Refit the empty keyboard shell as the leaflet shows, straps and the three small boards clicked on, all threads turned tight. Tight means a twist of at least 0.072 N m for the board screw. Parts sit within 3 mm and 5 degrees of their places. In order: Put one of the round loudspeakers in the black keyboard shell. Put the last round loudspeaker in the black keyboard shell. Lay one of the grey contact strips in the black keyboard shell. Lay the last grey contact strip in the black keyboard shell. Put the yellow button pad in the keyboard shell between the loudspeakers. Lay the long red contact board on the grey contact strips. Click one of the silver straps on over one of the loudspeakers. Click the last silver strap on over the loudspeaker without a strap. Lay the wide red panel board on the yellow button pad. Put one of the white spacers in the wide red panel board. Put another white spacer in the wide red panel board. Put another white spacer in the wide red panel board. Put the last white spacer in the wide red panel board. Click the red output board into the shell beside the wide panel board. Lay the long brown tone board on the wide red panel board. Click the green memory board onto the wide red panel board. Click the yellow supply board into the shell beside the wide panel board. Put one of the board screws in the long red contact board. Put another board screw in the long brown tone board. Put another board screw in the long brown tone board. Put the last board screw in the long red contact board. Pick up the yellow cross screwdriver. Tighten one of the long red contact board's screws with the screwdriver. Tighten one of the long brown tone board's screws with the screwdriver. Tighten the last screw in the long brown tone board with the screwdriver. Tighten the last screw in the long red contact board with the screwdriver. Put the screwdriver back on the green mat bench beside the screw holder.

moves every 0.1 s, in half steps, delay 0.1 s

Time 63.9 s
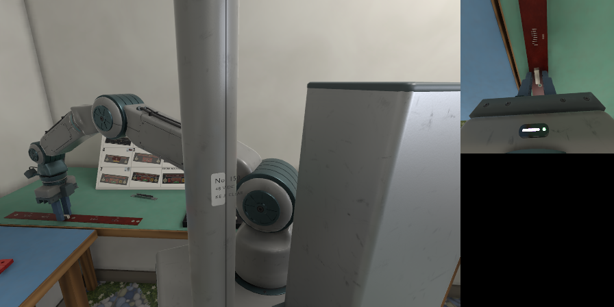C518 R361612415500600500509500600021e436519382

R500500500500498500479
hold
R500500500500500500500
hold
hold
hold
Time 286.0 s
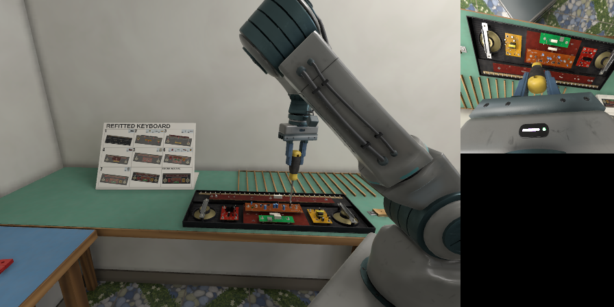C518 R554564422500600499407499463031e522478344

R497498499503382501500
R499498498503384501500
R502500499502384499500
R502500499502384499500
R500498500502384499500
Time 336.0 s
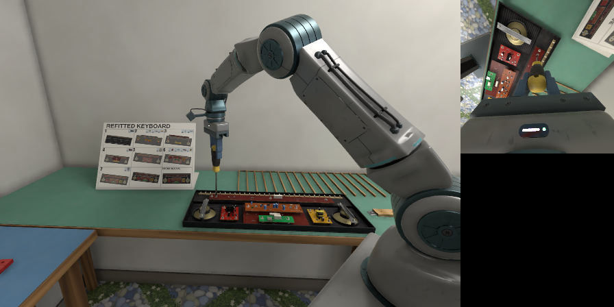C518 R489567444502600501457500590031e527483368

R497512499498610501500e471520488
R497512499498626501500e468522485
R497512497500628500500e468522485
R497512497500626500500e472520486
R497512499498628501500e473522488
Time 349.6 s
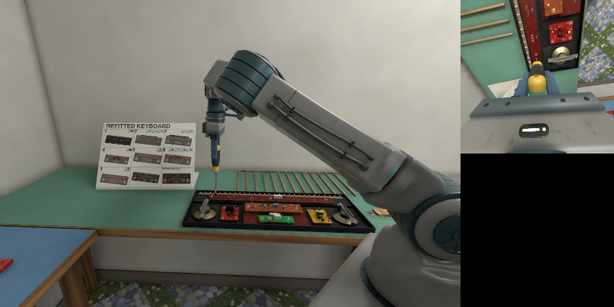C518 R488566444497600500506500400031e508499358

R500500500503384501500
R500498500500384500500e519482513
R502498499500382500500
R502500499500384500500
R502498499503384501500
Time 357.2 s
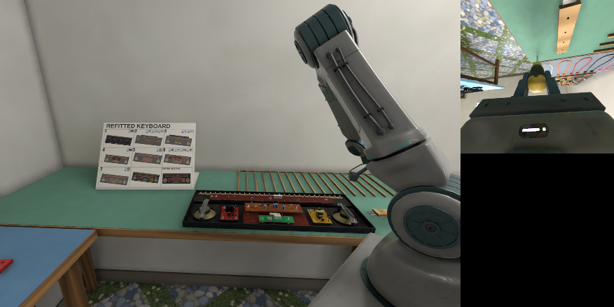C518 R640584403571569486520500598032e547478381

R464558507502500508500
R458578507501500510505
R457588509
R465586509500502508500
R475576508502500508500
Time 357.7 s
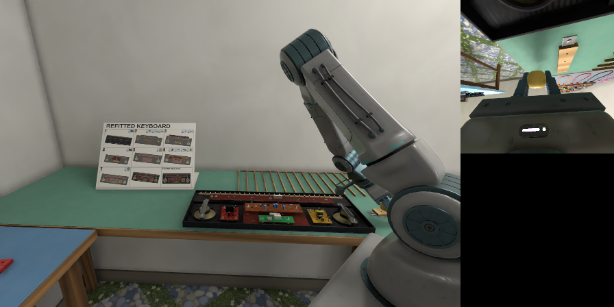C518 R631602405568572485521500598032e542489390

R486556502
R492538500
R496518501501500504500
hold
R498508501501500504500
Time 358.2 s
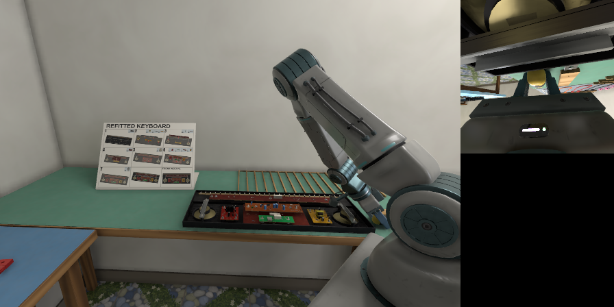C518 R629610405567573486521500598032e540495395

hold
hold
R498508501501500504515
hold
hold
hold
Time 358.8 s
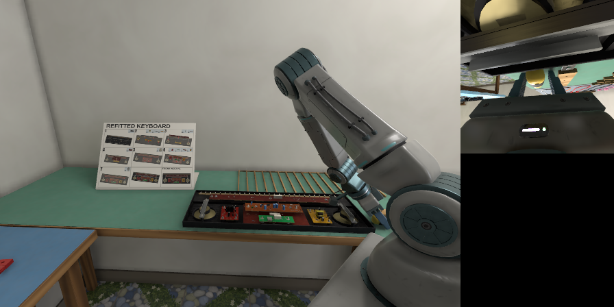C518 R629610406567573486520500598045e541495395

R498498492
R498482492
R500456494
R501430497e515436449
R501426497
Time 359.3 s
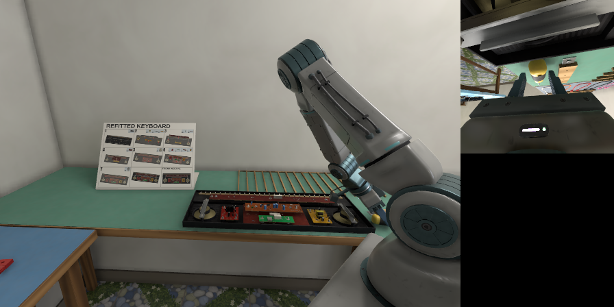C518 R629602405566574486520500598047e543487389

R499438498
R502460499
R500482500
R500496500
hold
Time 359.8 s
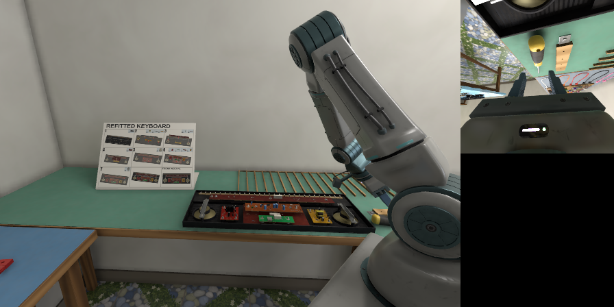C518 R629593405566574486521500598047e546479382

hold
hold
hold
hold
hold
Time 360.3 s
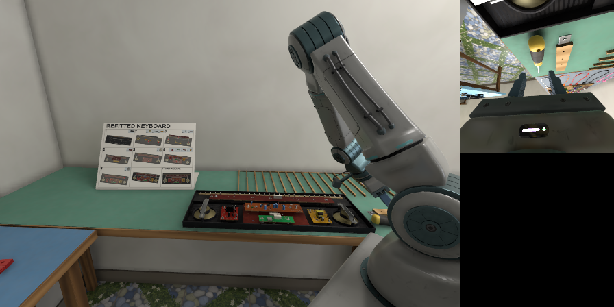C518 R629593405566574486521500598047e546480382

hold
hold
hold
hold
hold
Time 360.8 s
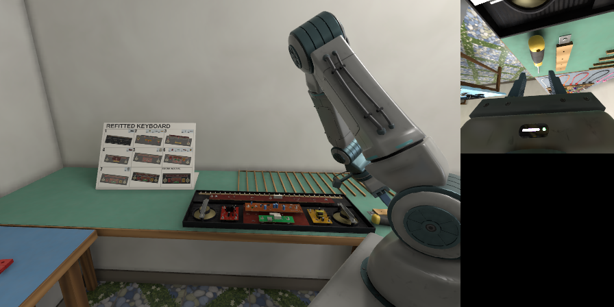C518 R629593405566574486521500598047e546480382

done
